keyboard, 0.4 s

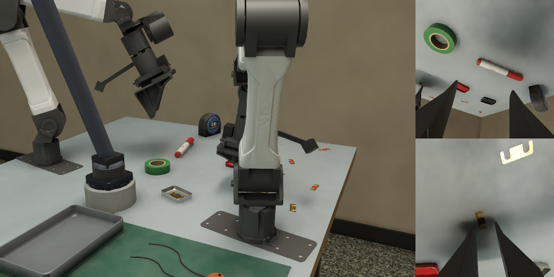R 109 353 781, -14 99 3, -33 -2 -94, 29. L -142 248 1004, 44 90 -2, 0 2 100, 75. Camera 1173, 0 31 95, 100 0 0

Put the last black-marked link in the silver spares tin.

R> f7 w1
